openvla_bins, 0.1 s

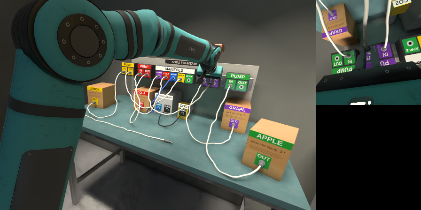R 283 -122 848, 34 41 85, -87 -20 45, 13. Base. Camera 1198, 6 -95 -31

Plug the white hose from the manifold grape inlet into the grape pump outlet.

128 128 128 128 128 128 1 128 128 128
